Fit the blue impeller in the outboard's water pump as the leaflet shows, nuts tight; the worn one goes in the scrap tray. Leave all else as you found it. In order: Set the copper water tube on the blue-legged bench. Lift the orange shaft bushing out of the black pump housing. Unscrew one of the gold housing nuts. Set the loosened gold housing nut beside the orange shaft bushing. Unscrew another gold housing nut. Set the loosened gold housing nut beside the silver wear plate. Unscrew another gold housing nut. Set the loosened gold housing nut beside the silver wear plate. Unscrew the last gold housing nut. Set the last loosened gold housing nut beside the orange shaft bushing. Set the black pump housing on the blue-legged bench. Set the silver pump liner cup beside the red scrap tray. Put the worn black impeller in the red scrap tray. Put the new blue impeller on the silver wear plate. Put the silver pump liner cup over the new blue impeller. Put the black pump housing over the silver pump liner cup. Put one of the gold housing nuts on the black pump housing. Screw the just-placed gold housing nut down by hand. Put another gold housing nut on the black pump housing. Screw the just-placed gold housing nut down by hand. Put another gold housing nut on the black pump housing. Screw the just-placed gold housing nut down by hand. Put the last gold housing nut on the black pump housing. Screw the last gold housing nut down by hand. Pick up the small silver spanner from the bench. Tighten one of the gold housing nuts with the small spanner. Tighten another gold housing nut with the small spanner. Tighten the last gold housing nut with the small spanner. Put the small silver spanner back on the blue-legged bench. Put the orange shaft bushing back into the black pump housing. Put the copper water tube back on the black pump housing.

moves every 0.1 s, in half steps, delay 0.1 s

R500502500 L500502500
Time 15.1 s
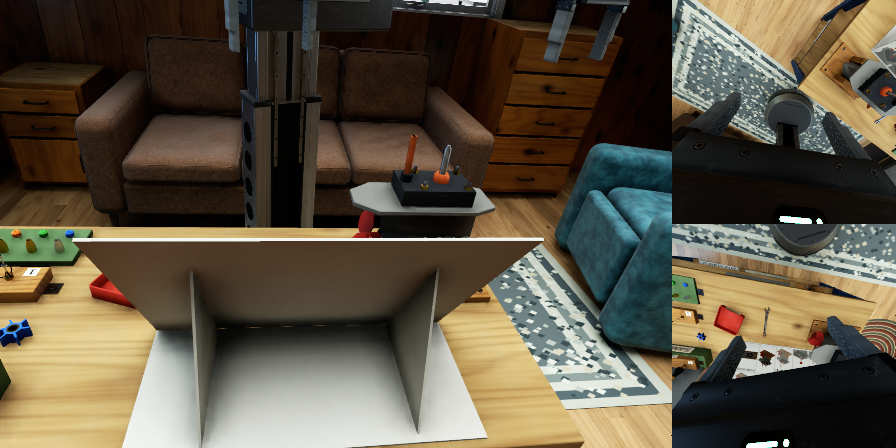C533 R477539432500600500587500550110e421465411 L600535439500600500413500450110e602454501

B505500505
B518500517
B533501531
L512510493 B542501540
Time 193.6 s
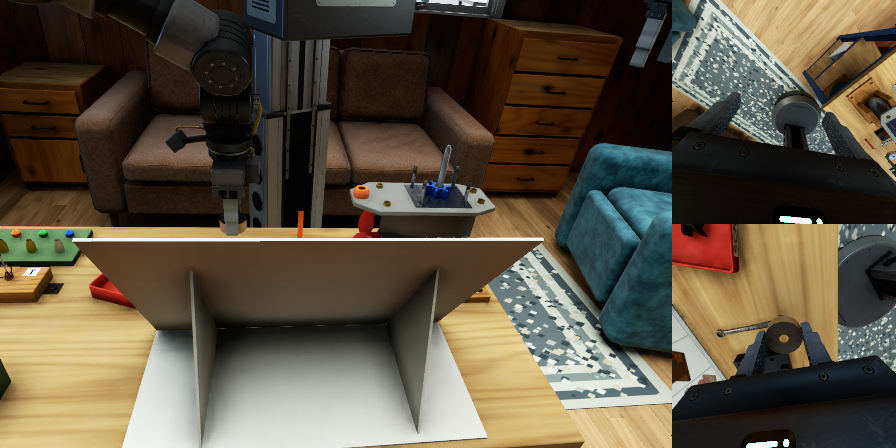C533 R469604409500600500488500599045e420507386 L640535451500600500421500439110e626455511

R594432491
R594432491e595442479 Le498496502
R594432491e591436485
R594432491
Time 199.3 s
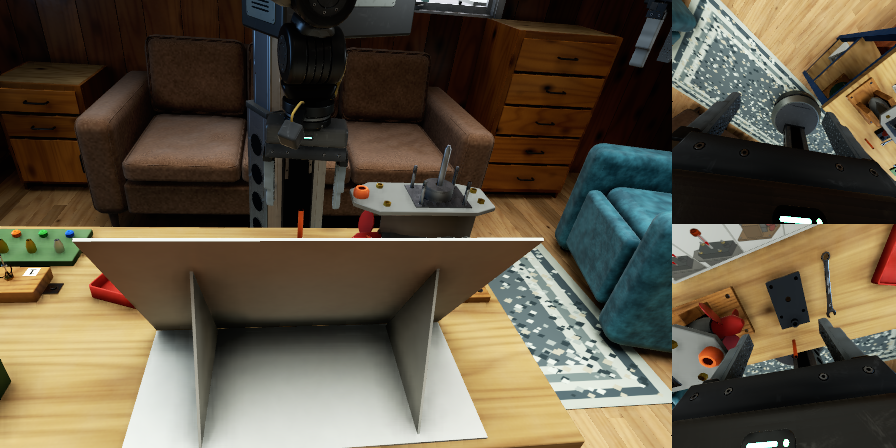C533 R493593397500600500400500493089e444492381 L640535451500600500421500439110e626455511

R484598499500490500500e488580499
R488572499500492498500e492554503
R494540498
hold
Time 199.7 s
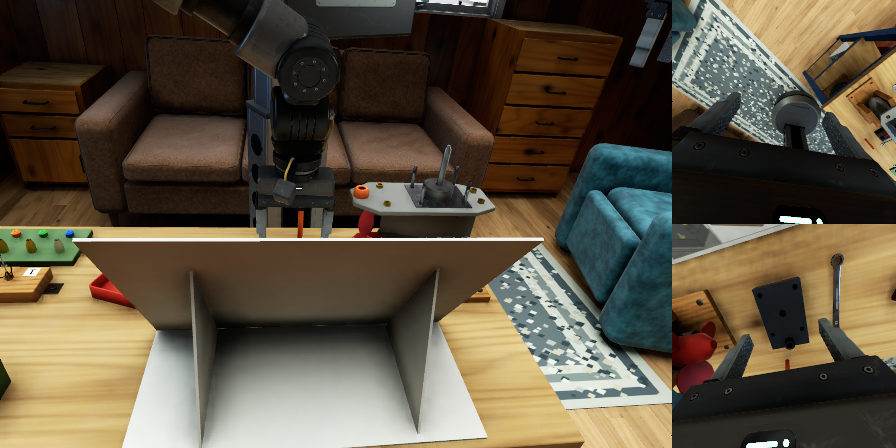C533 R490608396500600500401500487089e443505381 L640535451500600500421500439110e626455511

hold
hold
hold
R502524500
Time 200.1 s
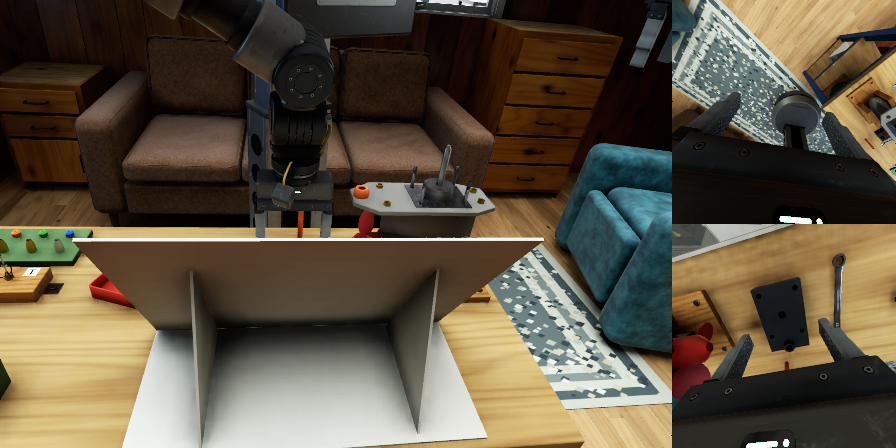C533 R490609397500600500401500488089e442505381 L640535451500600500421500439110e626455511

R502548500
R502560500
R502558500
R500544500
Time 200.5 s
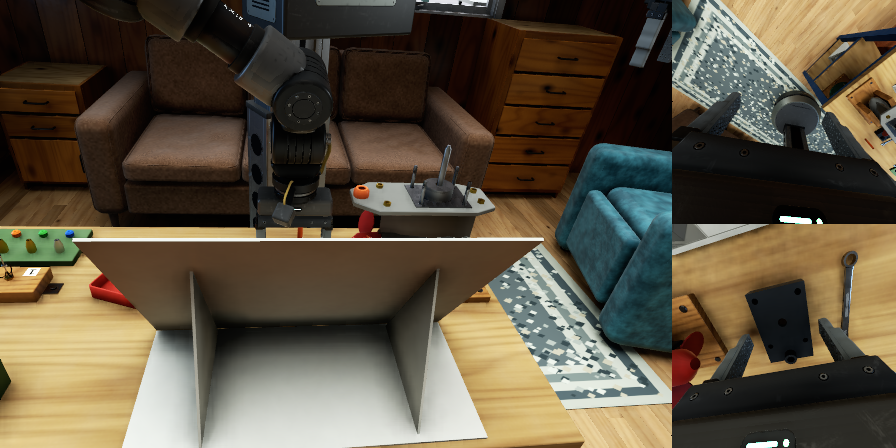C533 R491618396500600500401500488089e445512382 L640535451500600500421500439110e626455511

R500530500
R500516500
hold
hold
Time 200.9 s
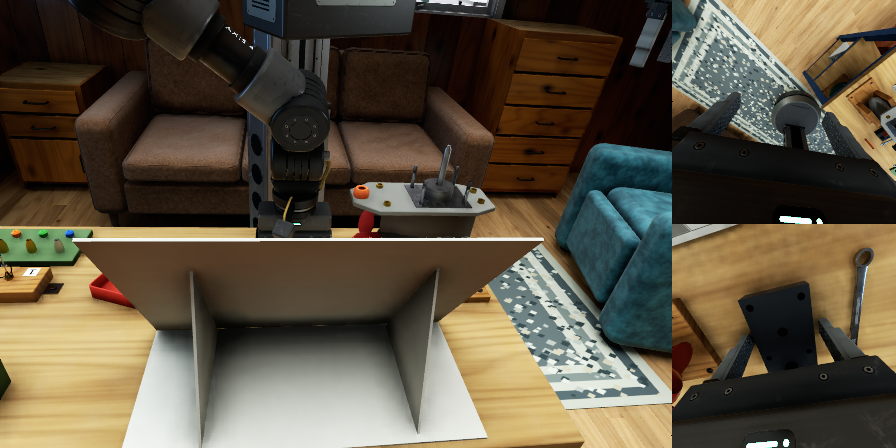C533 R491622397500600500401500488089e445515382 L640535451500600500421500439110e626455511

R500500500500500500460
R500502500500500500460
R500502500500500500460
R500502500500500500460
R500502500500500500460
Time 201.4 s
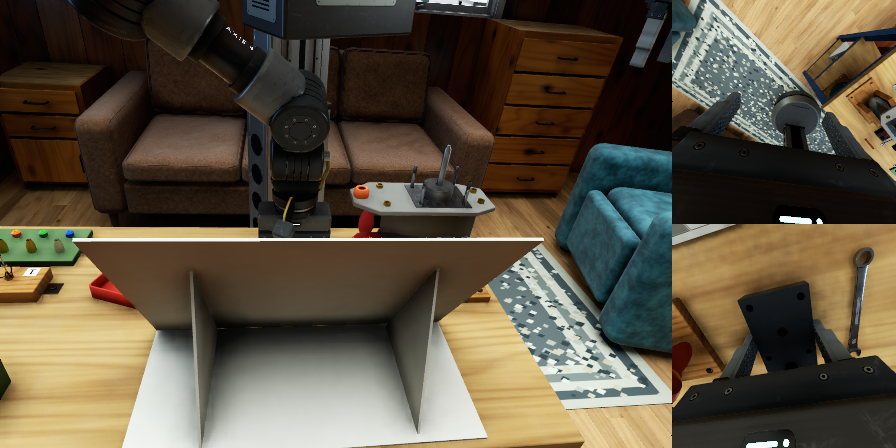C533 R491622397500600500401500488070e445515382 L640535451500600500421500439110e626455511

R500502500500500500490
R500502500500502500490
R500502500500502500490
hold
hold
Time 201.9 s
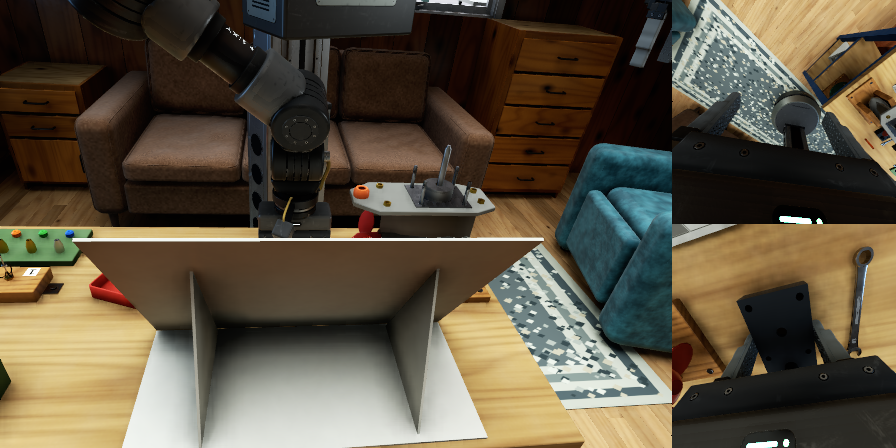C533 R491622396500600500401500489070e445515382 L640535451500600500421500439110e626455511

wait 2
R502468500500498500500
R506430500500494500500e493442492
R514394501500488500500e497418492
R518376505500482502500e504408494
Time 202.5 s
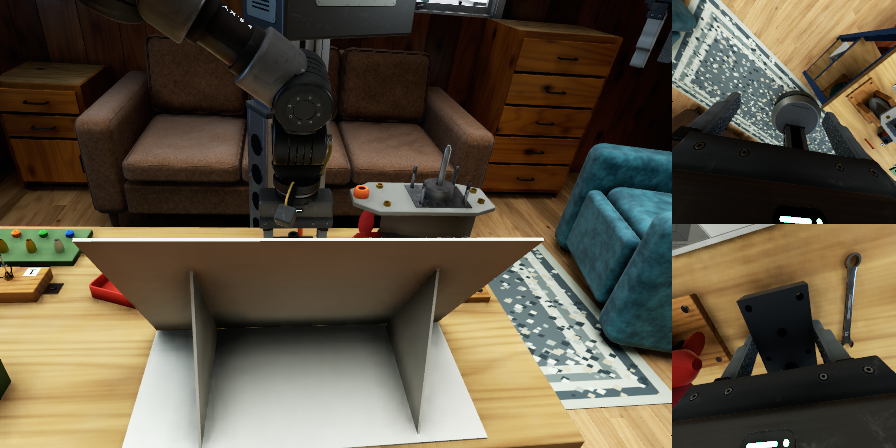C533 R492611396500600500401500485070e444507381 L640535451500600500421500439110e626455511

R526364504500478502500e508402499
R532364504500474502500e512400503
R538366503500468500500e515402509
R546370502500460500500e523404512
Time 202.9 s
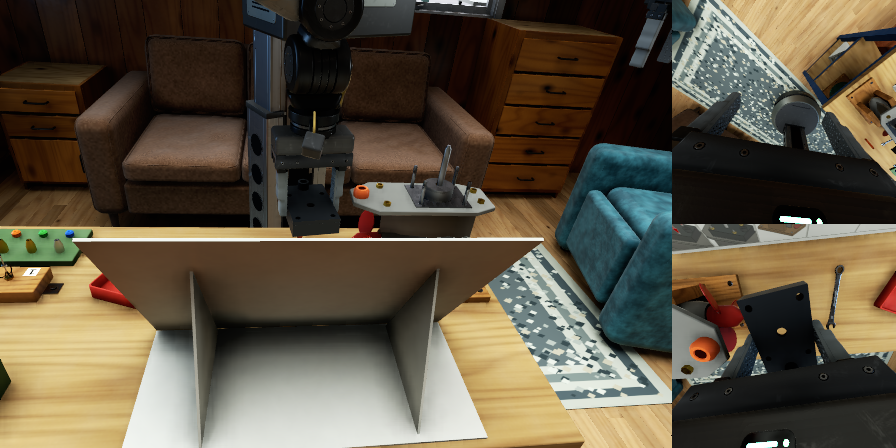C533 R498584397500600500405500468070e446488381 L640535451500600500421500439110e626455511

R569386505500440500500e551412516
R593404509500420502500e578422518
R611416511500404502500e596430525
R617424511500400500500e599434532
